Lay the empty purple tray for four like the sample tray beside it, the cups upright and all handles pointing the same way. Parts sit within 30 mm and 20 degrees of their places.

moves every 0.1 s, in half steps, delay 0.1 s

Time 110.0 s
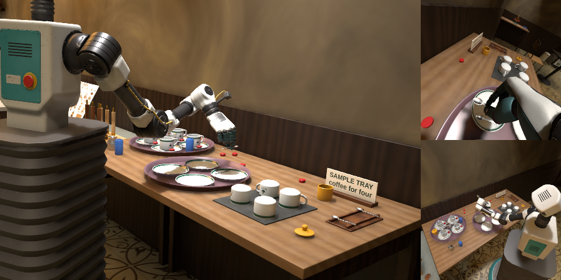C513 R522601684521597515558500418000t516538624i517555625m507544567r490542560l478540554e450573634

B511548521
B508538517
Rt500505498i500496499m500500501 B505524512
B502510505
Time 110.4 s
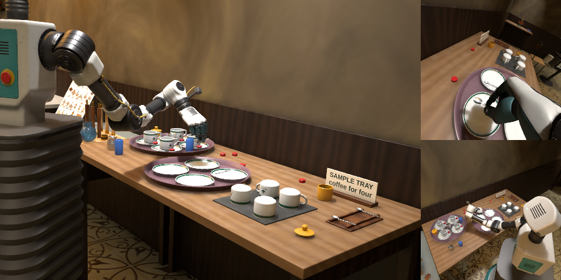C513 R496601705521597516563499422000t516538624i517555625m507544567r490542560l478540554e430573650

hold
hold
hold
hold
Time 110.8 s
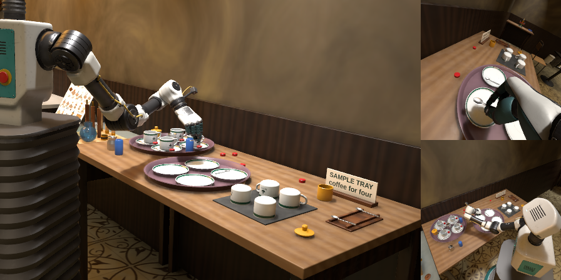C513 R494601706520597516564500423000t515539624i516555626m507544568r490542560l478540554e427573652

hold
hold
hold
hold
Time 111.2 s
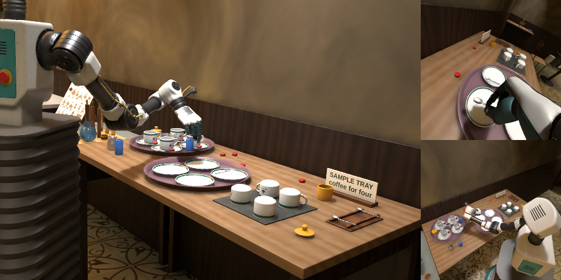C513 R493601707520597516564500423000t515539624i516555626m507544568r490542560l478540554e427573652

R499530498t500503499i501495498
R496560499
R496572499500502500500
R498564499
